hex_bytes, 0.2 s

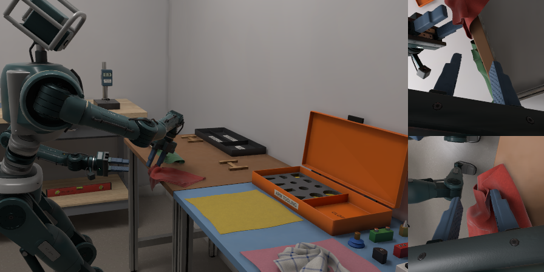R -193 500 1606, -39 91 -15, 64 39 66, 39. L -313 520 1647, 99 8 13, -14 82 55, 40. Base. Camera 526, 1 23 97, 100 -3 0

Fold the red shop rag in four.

7FD7D78038008008008B0800800800800800800A36800800800
